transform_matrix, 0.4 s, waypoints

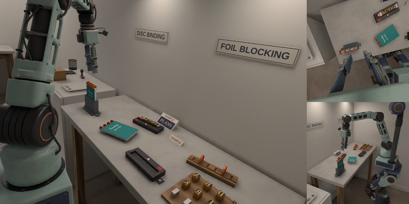R 348 427 270, 10 0 -99, 8 -100 1, 45. Base. Camera 13 -504 491, 59 72 -37, 80 -60 10
matrix: 0.992 0.077 0.101 0.348 0.078 -0.997 0.001 0.427 0.101 0.007 -0.995 0.270; gripper: 0.045
base: 0.000 0.000 0.000

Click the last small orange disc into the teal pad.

done
